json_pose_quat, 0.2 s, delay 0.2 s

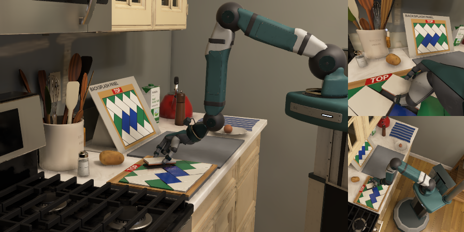R 445 -377 47, 64 1 -77, 2 -100 1, 31, tips 15 14 124, 15 77 125, 7 44 63. Base. Camera 1226 1063 540, -49 -85 -20, -87 49 3
{"arm": {"position": [0.445, -0.377, 0.047], "rotation": [0.002, -0.940, -0.012, -0.341], "gripper": 0.031, "thumb": [0.015, 0.014, 0.124], "index": [0.015, 0.077, 0.125], "middle": [0.007, 0.044, 0.063]}, "base": [0.000, 0.000, 0.000]}

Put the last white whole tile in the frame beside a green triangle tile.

{"arm": {"position": [0.449, -0.373, 0.047], "rotation": [0.004, -0.939, -0.016, -0.343], "gripper": 0.016, "thumb": [0.016, 0.025, 0.123], "index": [0.016, 0.067, 0.124]}}
